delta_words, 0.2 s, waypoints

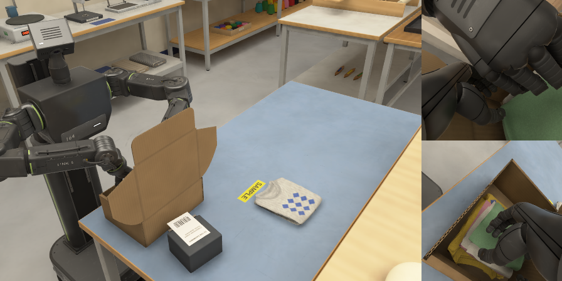R -305 781 907, -17 97 -20, 62 26 74, 28, tips 13 19 104, 18 60 105, 3 60 105, -10 60 102, -23 62 91. L -234 781 852, 6 99 -14, 64 7 76, 29, tips 12 -19 104, 18 -60 105, 3 -60 105, -10 -60 102, -23 -62 91. Base. Camera 882, -2 55 84, 100 4 0

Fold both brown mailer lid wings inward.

R left 2 up 14 near 2 tipaway 0t500500500i500500500m500500501r500500500l500500500 L left 2 up 12 near 2 open 1t500500500i500499500m500500500r500500500l500500500 B500499500
